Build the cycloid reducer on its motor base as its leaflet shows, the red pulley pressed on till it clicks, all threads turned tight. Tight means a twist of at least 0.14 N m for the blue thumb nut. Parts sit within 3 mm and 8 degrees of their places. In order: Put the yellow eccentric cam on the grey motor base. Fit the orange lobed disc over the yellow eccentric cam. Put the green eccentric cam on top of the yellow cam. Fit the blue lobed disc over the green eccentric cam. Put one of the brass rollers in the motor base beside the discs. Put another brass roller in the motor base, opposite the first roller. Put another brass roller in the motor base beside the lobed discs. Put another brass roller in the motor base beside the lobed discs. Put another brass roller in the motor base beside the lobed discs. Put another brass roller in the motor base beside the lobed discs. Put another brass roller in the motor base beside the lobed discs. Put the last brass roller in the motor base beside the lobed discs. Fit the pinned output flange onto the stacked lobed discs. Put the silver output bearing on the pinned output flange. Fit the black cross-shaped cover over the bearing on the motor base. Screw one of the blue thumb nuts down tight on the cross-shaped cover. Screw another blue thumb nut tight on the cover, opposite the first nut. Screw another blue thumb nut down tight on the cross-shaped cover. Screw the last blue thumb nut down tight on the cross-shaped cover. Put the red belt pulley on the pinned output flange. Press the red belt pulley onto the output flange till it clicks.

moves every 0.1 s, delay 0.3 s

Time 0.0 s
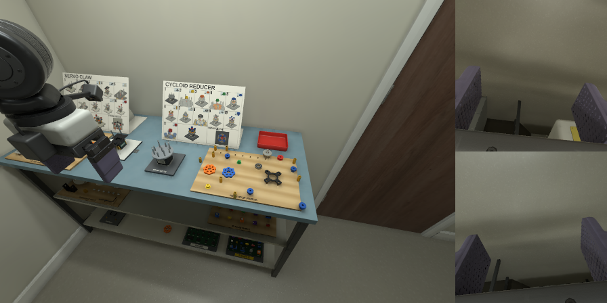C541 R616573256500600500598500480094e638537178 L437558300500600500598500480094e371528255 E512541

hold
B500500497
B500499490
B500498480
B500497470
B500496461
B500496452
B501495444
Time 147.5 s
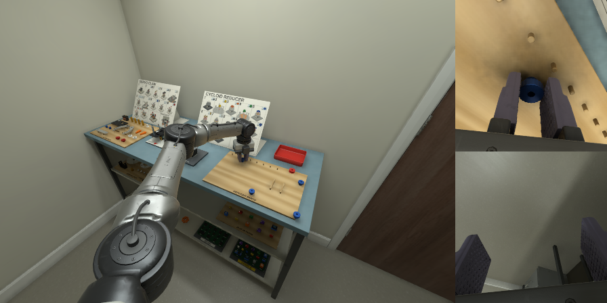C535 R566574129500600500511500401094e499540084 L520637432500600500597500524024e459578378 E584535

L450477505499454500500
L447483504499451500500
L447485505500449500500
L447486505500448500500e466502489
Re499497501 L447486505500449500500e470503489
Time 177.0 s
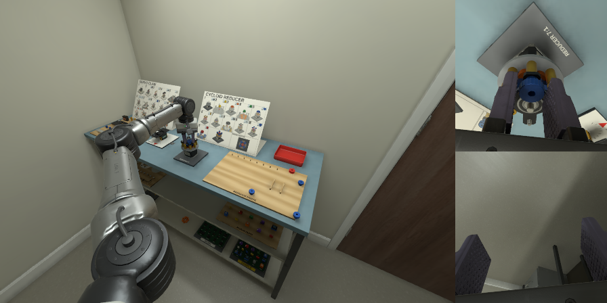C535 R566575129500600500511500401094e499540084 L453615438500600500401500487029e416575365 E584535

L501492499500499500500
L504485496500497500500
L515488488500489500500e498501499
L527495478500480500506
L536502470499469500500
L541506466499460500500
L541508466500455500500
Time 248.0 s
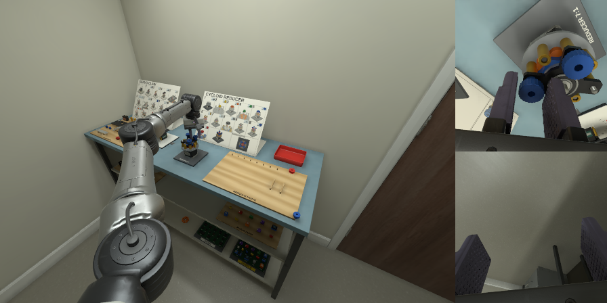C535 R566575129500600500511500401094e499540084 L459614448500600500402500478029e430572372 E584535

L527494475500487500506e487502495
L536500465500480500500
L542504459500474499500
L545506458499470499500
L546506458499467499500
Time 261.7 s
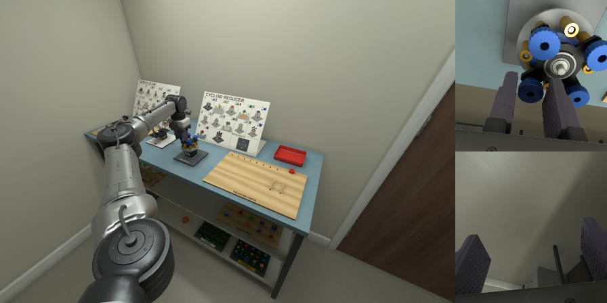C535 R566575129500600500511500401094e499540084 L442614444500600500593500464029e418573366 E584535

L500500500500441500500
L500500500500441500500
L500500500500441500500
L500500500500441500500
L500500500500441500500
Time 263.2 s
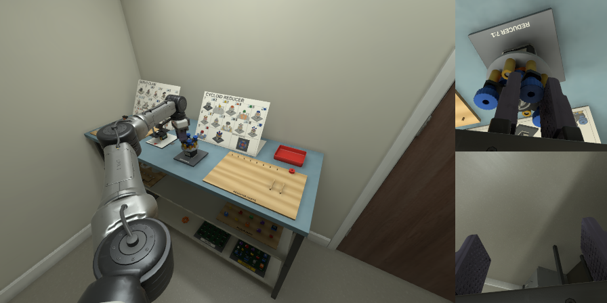C535 R566575129500600500511500401094e499540084 L442614444500600500465500594023e418571366 E584535

L500500500500559500500
L500500500500559500500
L500500500500559500500
L500500500500559500500
L500500500500559500500
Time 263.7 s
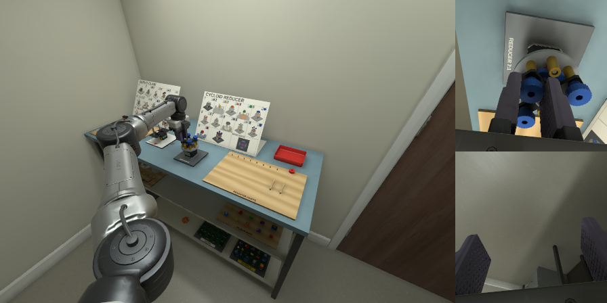C535 R566575129500600500511500401094e499540084 L442614443500600500560500580023e418571366 E584535

L500500500500559500500
L500500500500560500500
L500500500500560500500
L500500500500559500500
L500500500500559500500
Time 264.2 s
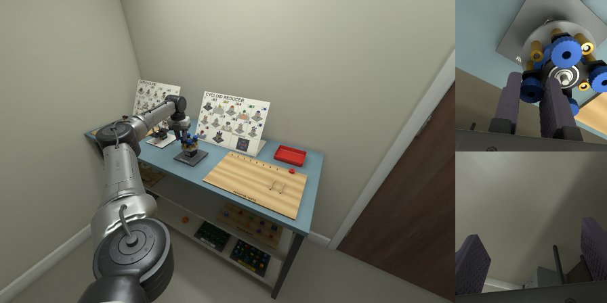C535 R566575129500600500511500401094e499540084 L442614443500600500598500480023e417572365 E584535

L501500500500559501500
L501500500500559501500
L501500500500559500500
L500500500500559500500
L500500500500560500500
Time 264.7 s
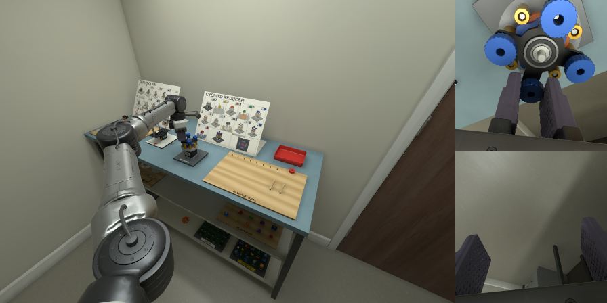C535 R566575129500600500511500401094e499540084 L442614444500600500514500401023e418572366 E584535

L500500500500559500500
L501500500500559500500
L501500500500559500506
L501500500500559500500
L500500500500533500500
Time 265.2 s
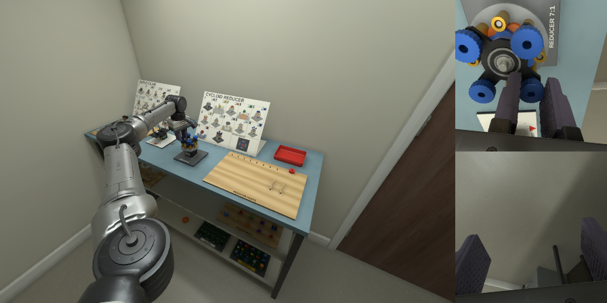C535 R566575129500600500511500401094e499540084 L442614444500600500423500436023e418572366 E584535

L500500500500485500500e500504500
L499500500500452500500
L500500500500442500500
L500499500500441500500
L500500500500440500500
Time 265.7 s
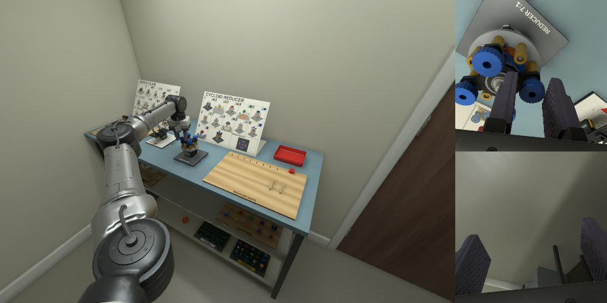C535 R566575129500600500511500401094e499540084 L442614444500600500400500491029e418573366 E584535

L500500500500441500500
L499500500500441500500
L500500500500441500500
L500500500500441500500
L500500500500441500500
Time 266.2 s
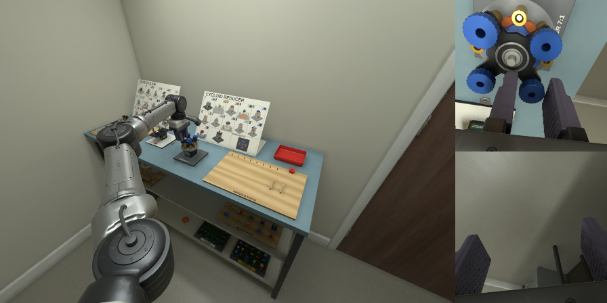C535 R566574129500600500511500401094e499540084 L442614444500600500475500403029e418572366 E584535

L500500500500440499500
L500500500500441499500
L500500500500441500500
L500500500500441500500
L500500500500441500500
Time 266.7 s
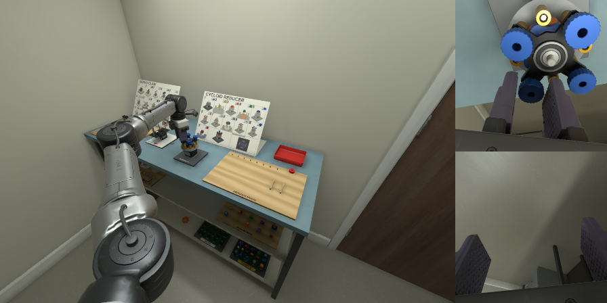C535 R566575129500600500511500401094e499540084 L442614444500600500569500428029e418572366 E584535

L500500500500441500500
L500500500500441500500e500503500
L500500500500441500500
L501500500500441500500
L500500500500441500500
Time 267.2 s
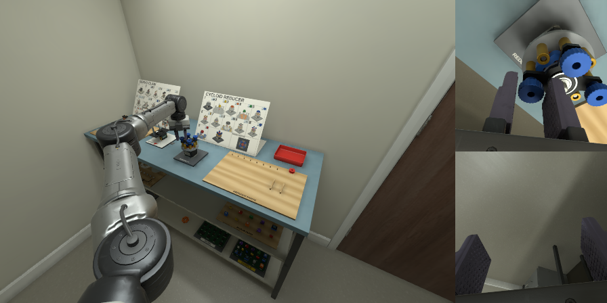C535 R566575129500600500511500401094e499540084 L442614444500600500595500530029e418571366 E584535

L500500500500441500500
L499500500500441500500
L500500500500441500500
L500500500501441500492
L500500500501441500500
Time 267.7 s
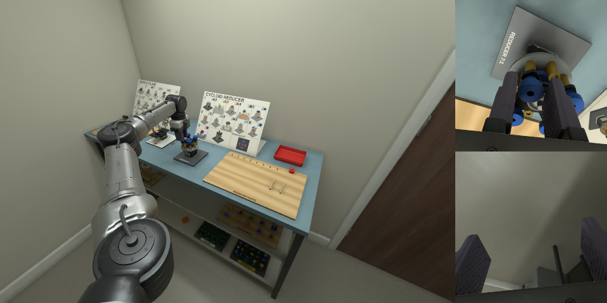C535 R566575129500600500511500401094e499540084 L442614444500600500514500599029e418572366 E584535

L500500500500455500500
L500500500500478500500
hold
L500500500500500500497
hold
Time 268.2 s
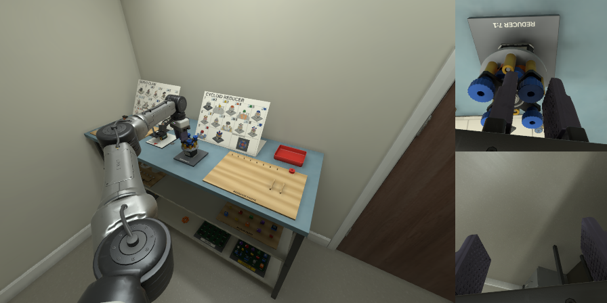C535 R566575129500600500511500401094e499540084 L442614444500600500422500562028e418571366 E584535

hold
hold
L500500500500525500500
L500500500500550500500
L500500500500559500500
L500500500500559500500
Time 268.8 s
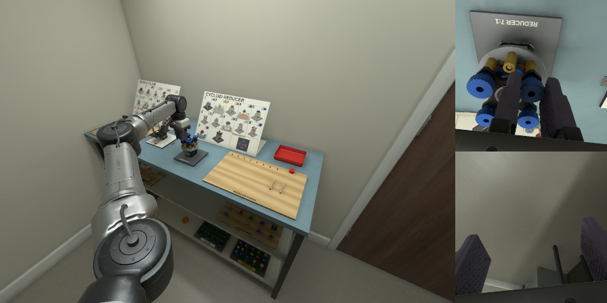C535 R566575129500600500511500401094e499540084 L442614444500600500421500562023e418571366 E584535

L500500500500559500500
L500500500500559500500
L500500500500559500500
L500500500500559500500
L500500500500560500500
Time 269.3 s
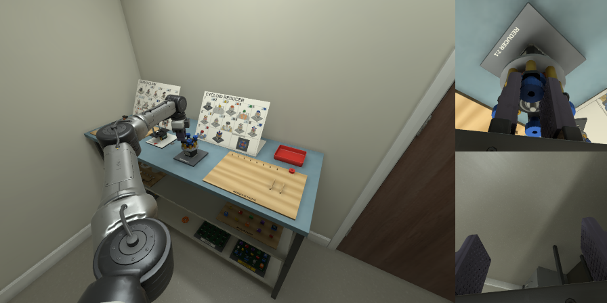C535 R566575129500600500511500401094e499540084 L442614444500600500509500600023e418571366 E584535

L500500501500559500500
L500500501500559500500
L500500501500559500500
L500500501500560500500
L500500501500560500500
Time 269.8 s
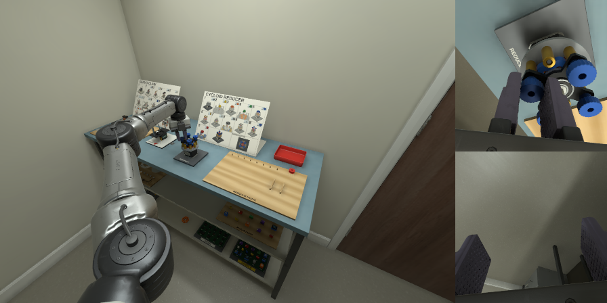C535 R566575129500600500511500401094e499540084 L442614443500600500593500535023e418571366 E584535

L500500501500559500500
L501500501500559500500
L501500501500559500500
L501500501500559500500
L501500500500559500500
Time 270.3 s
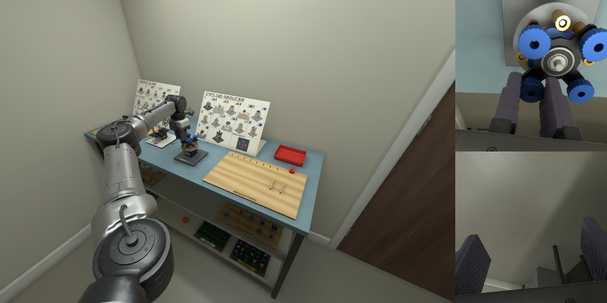C535 R566575129500600500511500401094e499540084 L442614443500600500573500431023e418572366 E584535

L501500500500559500500
L501500500500559500500
L501500500500559500500
L501500500500559500500
L501500500500560500506
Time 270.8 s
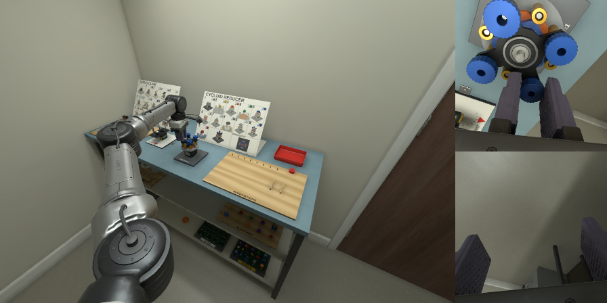C535 R566575129500600500511500401094e499540084 L442614444500600500469500405023e418572366 E584535

L501500500500560500500
L501500500500551500500
L500500500500509500500
L500500500500465500500e500505500
L500500500500445500500
